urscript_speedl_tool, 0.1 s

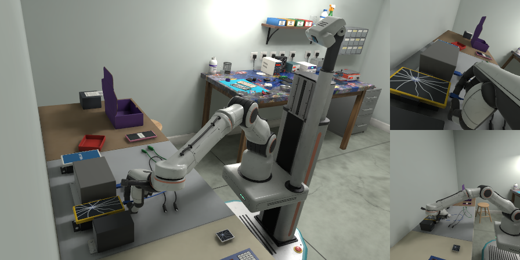R -173 698 803, -31 95 1, -34 -12 93, 0, tips 23 54 153, 27 81 156, 9 64 88, -14 60 80, -31 59 72. Base. Camera 727, 4 44 90, 100 -8 0

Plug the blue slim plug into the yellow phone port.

speedl(in_tool([0.000, 0.000, 0.000, 0.00, 0.00, 0.00]), a=5)
rq_move(255)
set_thumb([0.000, 0.000, 0.000])
set_index([0.000, 0.000, 0.000])
set_middle([0.000, 0.000, 0.000])
set_ring([0.000, 0.000, 0.000])
set_little([0.000, 0.000, 0.000])
set_base([0.000, 0.000, 0.00])
